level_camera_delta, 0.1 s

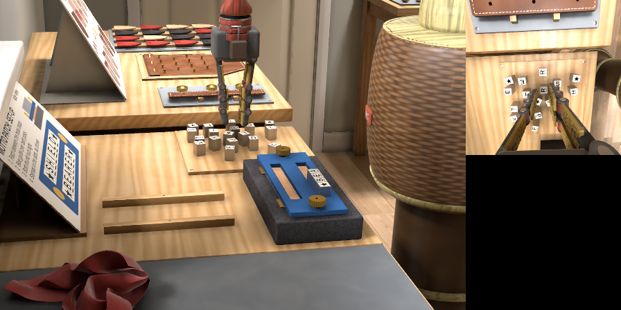R 10 499 1527, 0 100 0, 98 0 18, 24. Camera 555, 1 36 93, 100 -1 0

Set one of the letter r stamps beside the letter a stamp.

R499510501
